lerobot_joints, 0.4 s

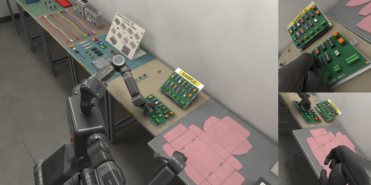R joints 43 82 -8 105 106 -85 -23, 412 -401 152, 0 0 -100, 71 71 0, 5, tips 18 32 107, 18 61 108, 7 44 75, -10 40 66, -21 39 59. L joints 115 24 -112 115 64 -84 116, 479 79 27, 0 0 -100, -93 -36 0, 2, tips 18 -34 106, 19 -57 108, 7 -45 63, -10 -43 56, -22 -41 51. Torso joints 216. Base. Camera -55 -916 1346, 29 65 -70, 93 -36 5
{"right_j1.pos": 42.8, "right_j2.pos": 81.5, "right_j3.pos": -8.1, "right_j4.pos": 104.7, "right_j5.pos": 106.1, "right_j6.pos": -85.2, "right_j7.pos": -23.4, "right_grip.pos": 5, "right_thumb_x.pos": 17.7, "right_thumb_y.pos": 32.4, "right_thumb_z.pos": 106.6, "right_index_x.pos": 18.1, "right_index_y.pos": 61.4, "right_index_z.pos": 107.9, "right_middle_x.pos": 6.5, "right_middle_y.pos": 43.8, "right_middle_z.pos": 74.7, "right_ring_x.pos": -9.8, "right_ring_y.pos": 40.4, "right_ring_z.pos": 66.0, "right_little_x.pos": -21.4, "right_little_y.pos": 39.2, "right_little_z.pos": 59.4, "left_j1.pos": 115.3, "left_j2.pos": 24.3, "left_j3.pos": -112.2, "left_j4.pos": 115.5, "left_j5.pos": 64.4, "left_j6.pos": -83.9, "left_j7.pos": 115.5, "left_grip.pos": 2, "left_thumb_x.pos": 17.8, "left_thumb_y.pos": -34.1, "left_thumb_z.pos": 105.9, "left_index_x.pos": 19.0, "left_index_y.pos": -57.5, "left_index_z.pos": 108.1, "left_middle_x.pos": 6.7, "left_middle_y.pos": -44.6, "left_middle_z.pos": 62.7, "left_ring_x.pos": -9.7, "left_ring_y.pos": -43.5, "left_ring_z.pos": 55.6, "left_little_x.pos": -21.8, "left_little_y.pos": -41.4, "left_little_z.pos": 50.7, "t1.pos": 216.1, "forward.pos": 0.0, "left.pos": 0.0, "turn_left.pos": 0.0}

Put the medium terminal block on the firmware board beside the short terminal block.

{"right_j1.pos": 42.9, "right_j2.pos": 81.5, "right_j3.pos": -8.2, "right_j4.pos": 104.7, "right_j5.pos": 106.1, "right_j6.pos": -85.2, "right_j7.pos": -23.4, "right_grip.pos": 6, "right_thumb_x.pos": 17.8, "right_thumb_y.pos": 32.2, "right_thumb_z.pos": 106.5, "right_index_x.pos": 18.1, "right_index_y.pos": 61.4, "right_index_z.pos": 107.7, "right_middle_x.pos": 5.7, "right_middle_y.pos": 43.1, "right_middle_z.pos": 74.6, "right_ring_x.pos": -9.8, "right_ring_y.pos": 39.7, "right_ring_z.pos": 66.6, "right_little_x.pos": -21.5, "right_little_y.pos": 38.8, "right_little_z.pos": 59.2, "left_j1.pos": 115.3, "left_j2.pos": 24.3, "left_j3.pos": -112.2, "left_j4.pos": 115.4, "left_j5.pos": 64.4, "left_j6.pos": -83.8, "left_j7.pos": 115.5, "left_grip.pos": 7, "left_thumb_x.pos": 17.5, "left_thumb_y.pos": -30.5, "left_thumb_z.pos": 106.1, "left_index_x.pos": 19.0, "left_index_y.pos": -61.0, "left_index_z.pos": 108.4, "left_middle_x.pos": 6.7, "left_middle_y.pos": -44.6, "left_middle_z.pos": 62.6, "left_ring_x.pos": -9.8, "left_ring_y.pos": -43.7, "left_ring_z.pos": 55.4, "left_little_x.pos": -21.4, "left_little_y.pos": -41.5, "left_little_z.pos": 50.7, "t1.pos": 216.1, "forward.pos": 0.1, "left.pos": -0.1, "turn_left.pos": 0.0}
